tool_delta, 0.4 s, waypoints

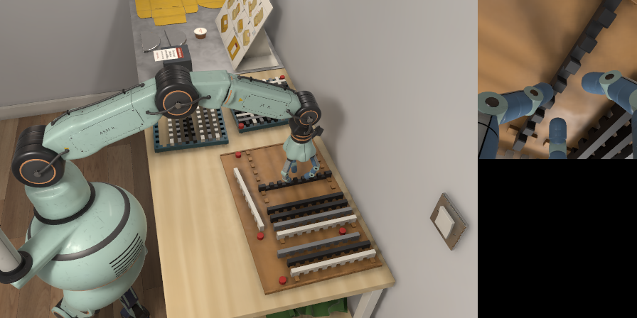R 173 1015 921, 0 100 0, 26 0 -97, 37, tips 0 -13 147, 29 17 147, -29 17 147. Base. Camera 1073, 0 72 69, 100 0 0

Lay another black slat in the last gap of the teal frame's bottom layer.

R500500523500501500501t500500500i500500500m500500500 B500500500
